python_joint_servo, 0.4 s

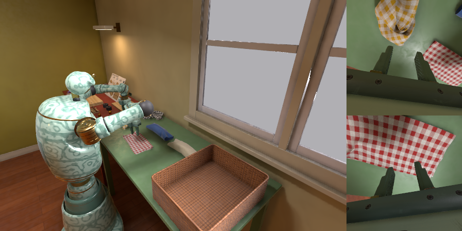R joints 114 12 -110 107 -109 84 43, 424 -13 103, 6 -2 -100, 41 -91 4, 41. L joints 100 54 -85 107 131 -117 -73, 486 270 160, 0 1 -100, 27 -96 -1, 45. Torso joints 281. Base. Camera -78 -1149 819, 55 72 -43, 80 -61 0
right.servo_j([1.989, 0.216, -1.925, 1.867, -1.900, 1.467, 0.753])
right.gripper.move(0.041)
left.servo_j([1.749, 0.948, -1.487, 1.859, 2.280, -2.042, -1.269])
left.gripper.move(0.045)
torso.move(0.281)
base.move(0.000, 0.000, 0.000)

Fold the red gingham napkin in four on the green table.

right.servo_j([1.950, 0.164, -1.892, 1.745, -1.875, 1.516, 0.961])
left.servo_j([1.797, 0.952, -1.520, 1.765, 2.301, -2.044, -1.095])
left.gripper.move(0.049)
